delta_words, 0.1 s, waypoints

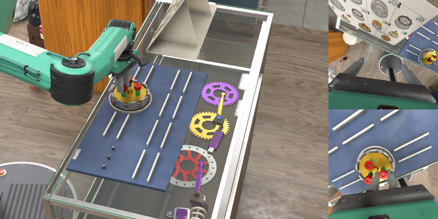R -111 1093 1395, 0 100 0, -53 0 -85, 22. L -61 866 1791, 0 100 0, 0 0 -100, 110. Base. Camera 1170, 1 65 76, 100 -2 0

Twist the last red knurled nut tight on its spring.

R up 1 near 1 cw 15 close 22 L right 0 tipaway 0 B500500500
